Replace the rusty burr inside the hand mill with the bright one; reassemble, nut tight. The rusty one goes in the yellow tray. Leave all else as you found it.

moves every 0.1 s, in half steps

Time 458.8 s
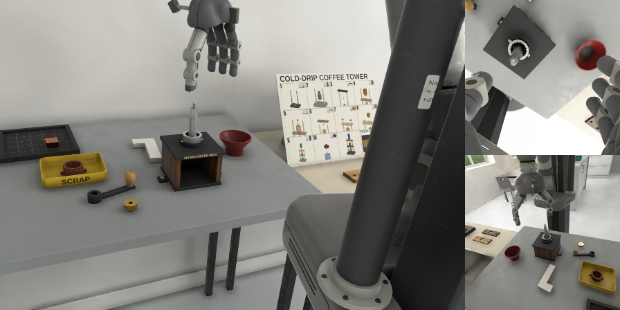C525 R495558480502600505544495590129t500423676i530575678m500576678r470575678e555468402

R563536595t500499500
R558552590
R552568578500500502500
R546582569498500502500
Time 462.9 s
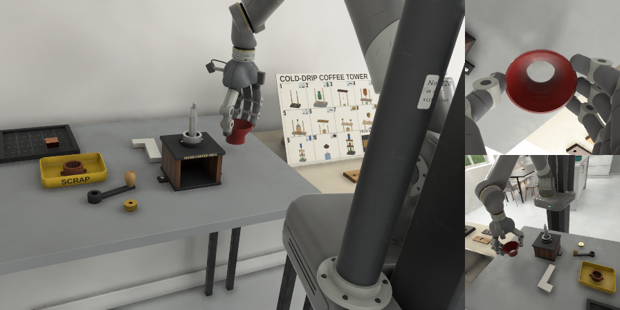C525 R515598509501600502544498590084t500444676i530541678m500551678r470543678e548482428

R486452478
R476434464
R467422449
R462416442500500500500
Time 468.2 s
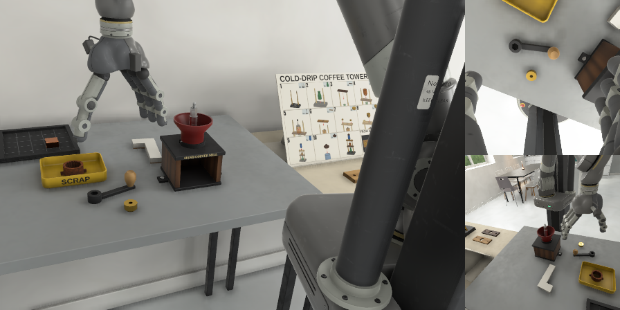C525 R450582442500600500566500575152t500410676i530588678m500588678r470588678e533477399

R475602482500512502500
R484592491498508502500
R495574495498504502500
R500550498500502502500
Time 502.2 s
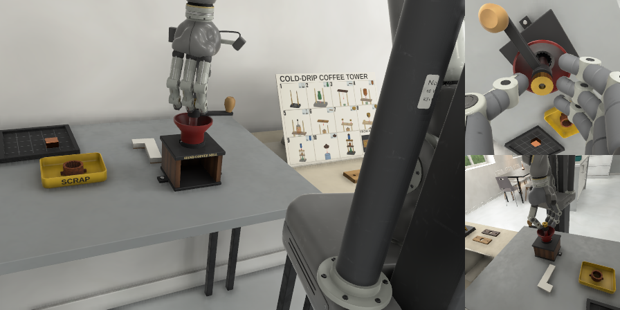C525 R487572468499600501487500401035t500470676i530528678m500528678r470528678e560469409

R500500500500414500500
R498500498500434500500
R500500500500462500500
hold
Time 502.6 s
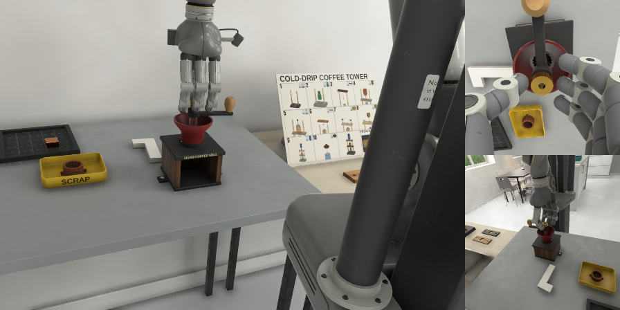C525 R487572468499600500528500404035t500470676i530528678m500528678r470528678e561469411

hold
hold
Rt500505500i500495500m500495500r500496500
hold
R500500502500506500500t500505500r500496500
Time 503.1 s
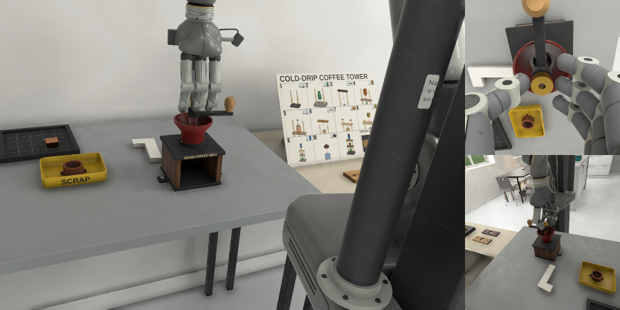C525 R487572468499600500527500404029t500473676i530524678m500525678r470525678e561469411

R500500502500514500500t500505500i500495500m500495500r500496500
R500500500500532500500m500499500r500496500
R500500500500550500500t500506498i500498499m500497499r500498499
R500500498500572500500t500517493i500494497m500491497r500493497
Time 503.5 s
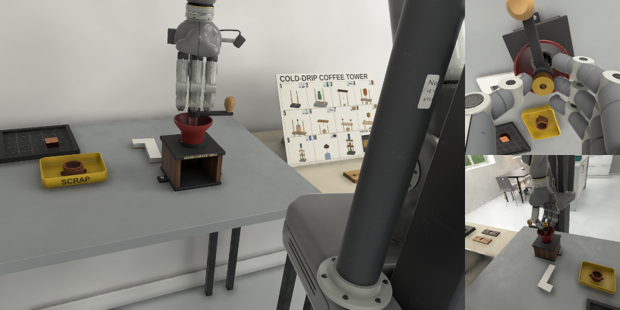C525 R487572468499600500504500400024t500476676i530520678m500523678r470521678e561469410

R500500498500592500500t500524489i500490496m500486495r500489496
R502498498500600500500t500521490m500487495r500492497
R499498496498600500500t500520492i500494499m500485496r500495499
R499498494498600500500t500517493i500498500
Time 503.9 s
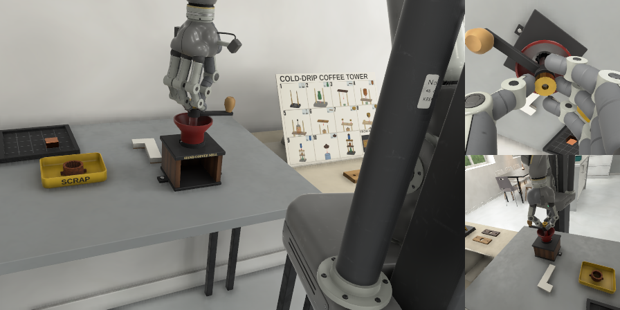C525 R488572469500600500437500423020t500481674i530511674m500524678r470512674e559469409

R497498494500600500500t500515495i500500501m500485496r500500501
R495498495500600500500t500511496i500503501m500488497r500502501
R495498497500600500500t500509496i500504501m500490497r500504501
R495498497500600500500t500507498i500505502m500492498r500505502
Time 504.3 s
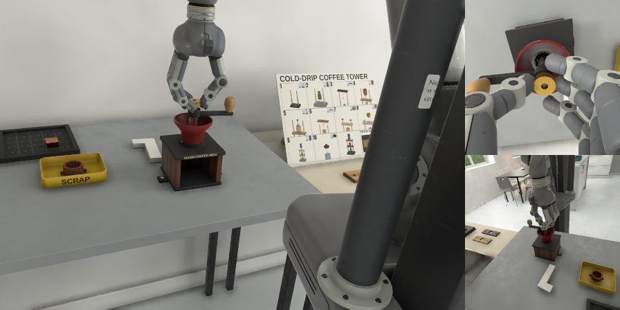C525 R488572468500600500401500488021t500480675i530512675m500524678r470513675e558469407

R496498499500600500500t500505498i500504502m500493498r500505502
R496500499500600500500t500506498m500492498
R496500499500600500500m500493498
R498500500500600500500i500501500
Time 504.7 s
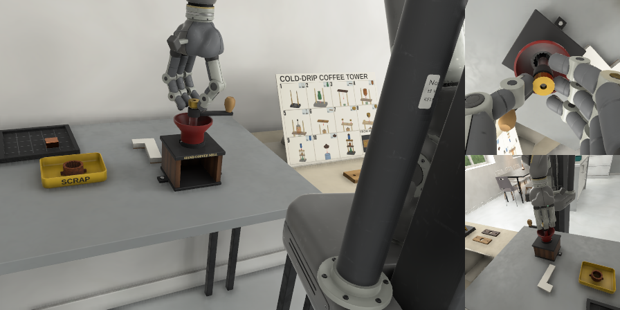C525 R488572468500600500420500560021t500478676i530516677m500523678r470517677e556469405

R498500500500602500500
R498500500500600500500
R498500500500600500500
R498500502500600500500
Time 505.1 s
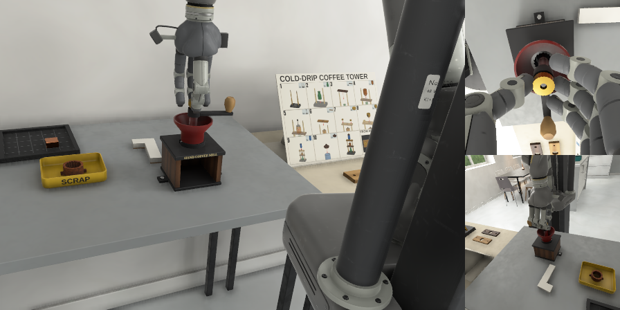C525 R487572468500600500484500599021t500478676i530517677m500523678r470517677e554469404

R498500502500600500500
R498500502500600500500t500508497m500493498
R500500502502600500500
R500500502502602500500i500499500m500492498r500499500
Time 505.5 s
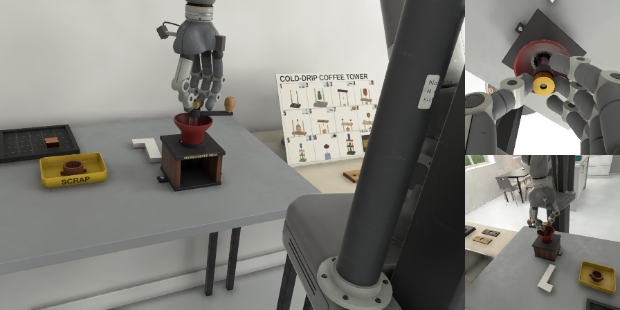C525 R487572468500600500557500582021t500478676i530517677m500523678r470517677e553469402

R500500502500602500500
R500500502500600500500t500509498
R502500502500600500500t500508498
R502500502500600500500e489500486
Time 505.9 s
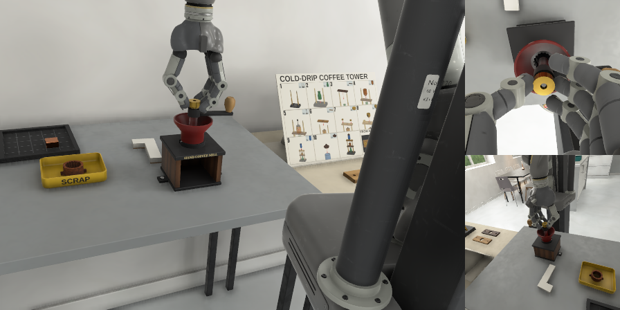C525 R487572468500600500598500519021t500478676i530516677m500523678r470517677e551469401

R502500502500600500500t500506498i500501500m500493498r500501500
R502500502500600500500t500505498m500494498
R502500502500602500500t500504498i500502500m500495498r500502500
R502500500500592500500t500503499
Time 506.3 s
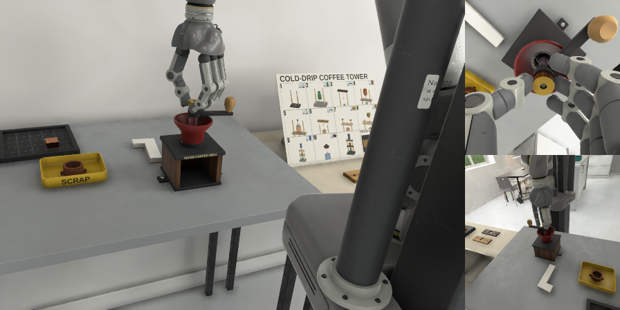C525 R487572468499600500589500454022t500478676i530517677m500523678r470517677e549469398

R502500500500574500500t500505498m500494498
R502500500500550500500t500508498i500499500m500493498r500499500
R502500500500522498500t500511496i500497499m500491497r500497499
hold
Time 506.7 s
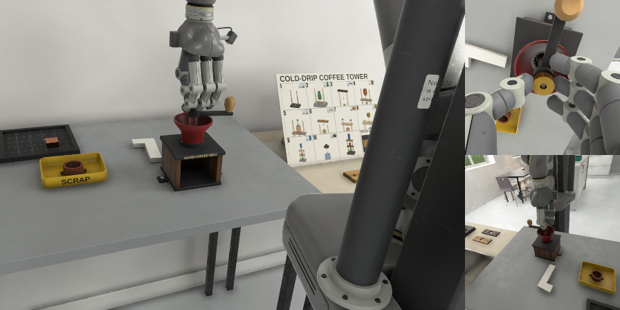C525 R487572468500600500556500417021t500478676i530517677m500523678r470517677e548469398

R502500500500500500500
Rt500509497
Rt500508497
R502500498500496500500t500505498m500495498
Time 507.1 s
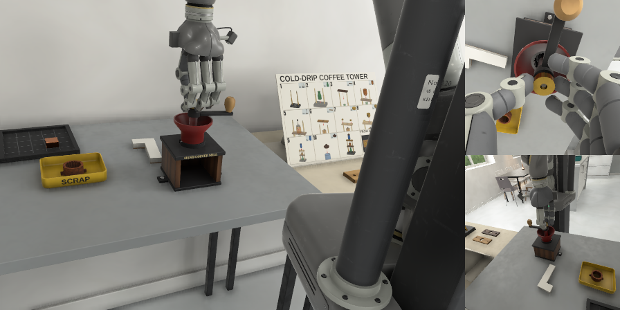C525 R487572468500600500556500417021t500479676i530515676m500523678r470516676e548470398

R500500500500492500500t500501500m500499500
R500498502500484500500t500499500i500502500m500501500r500502500
R500500500500468500500t500497500i500503500m500503500r500503500
R500500500500446500500t500496500i500505500m500503500r500505500
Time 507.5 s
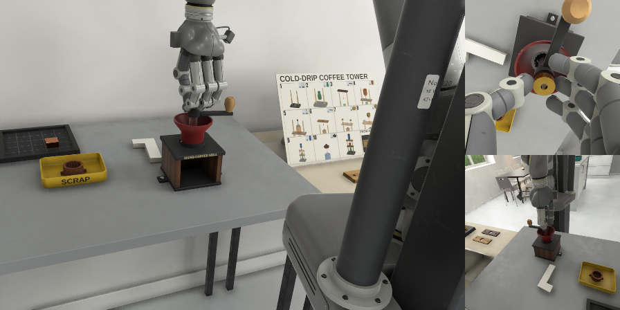C525 R487572468500600500567500425025t500477676i530516676m500525678r470517676e548470398

R500500500500422500500t500493500i500508501m500506500r500507501
R498498498500406500500i500508501m500504500r500508501
R500498498500400500500i500507502m500501500r500506502
R500500498500400500500i500505501r500504501
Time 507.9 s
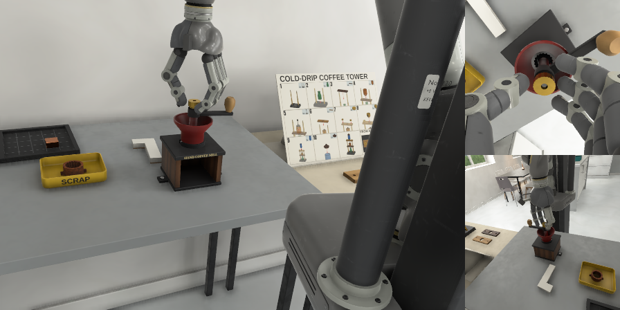C525 R487572468500600500598500483036t500471676i530525677m500530678r470525677e550469400

R500500498500400500500r500503501
R502500498500400500500
R502500498500400500500
R502500498500400500500
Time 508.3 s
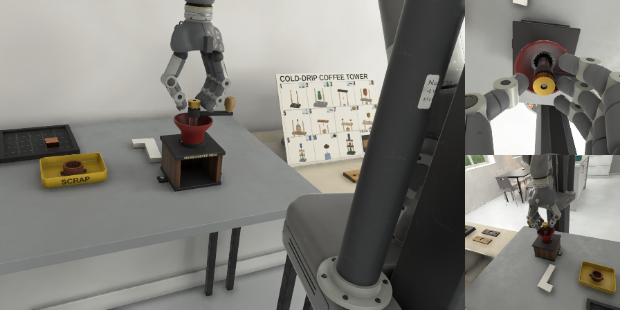C525 R487572468500600500583500556036t500470676i530528678m500529678r470528678e552469401

R502500500500400500500
R502500500500400500500
R502500500500400500500
R502498500500400500500
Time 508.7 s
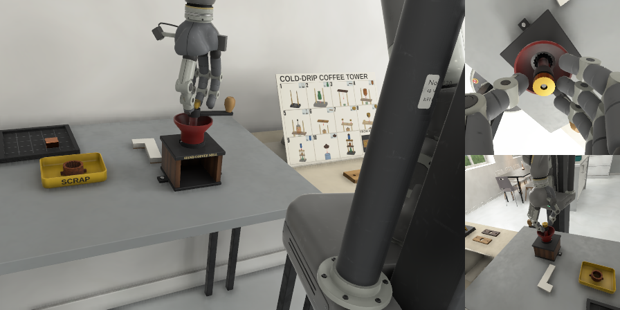C525 R487572468500600501521499598036t500470676i530528678m500529678r470528678e554469403

R502498500500400500500
R502500500498400500500
R502500500498414500500
R500500502500432500500
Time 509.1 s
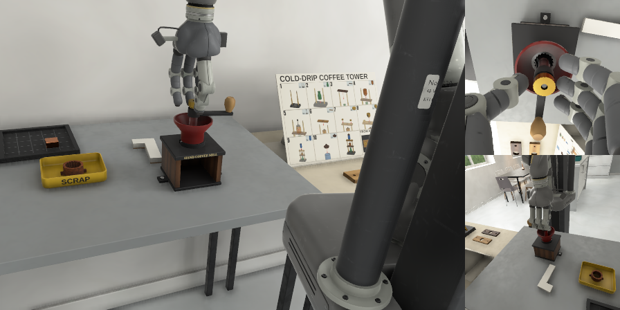C525 R487572468500600500451500587036t500470676i530528678m500529678r470528678e555469404

R500500500500460500500
R502500500500484500500
hold
hold
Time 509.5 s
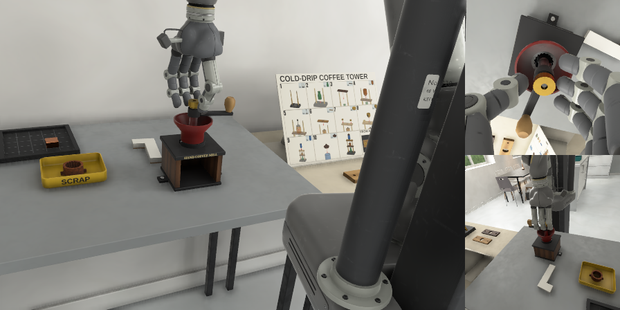C525 R488572468500600500435500576036t500470676i530528678m500529678r470528678e556469405

R498500500500502500500t500502500i500499500m500498500r500498500
Rt500510500i500491500m500489500r500490500
Rt500512500i500489500m500487500r500488500
R502498500500502500500t500512500i500488500m500488500r500489500
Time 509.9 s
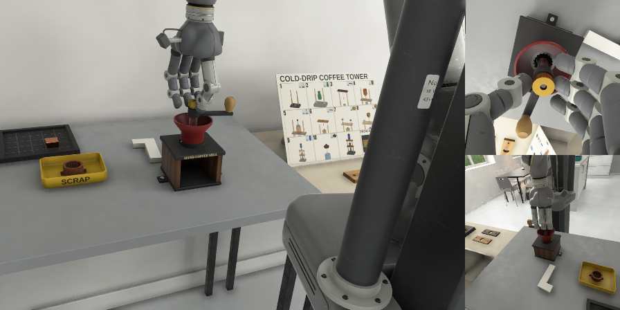C525 R487572468500600500436500577023t500477676i530521678m500523679r470520678e556469405

R502500500500508500500t500504498i500500499m500497498r500500499
R500500500500514500500t500515492i500497497m500490494r500496496
R500500500500530500500t500525486i500492495m500483492r500491495
R500500500500550500500t500527485i500490495m500481492r500489495
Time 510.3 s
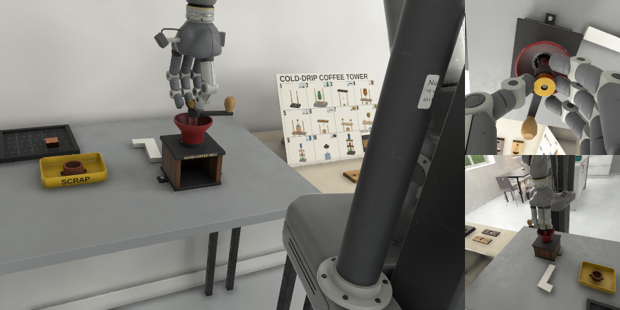C525 R488572467500600500446500584020t500480675i530515675m500524678r470513675e556469404

R498498502500572500500t500527486i500490497m500477492r500490497
R496496503500590500500t500526488m500476492
R497496505500598500500i500497500m500475492
R499496504500600500500i500498500m500474491
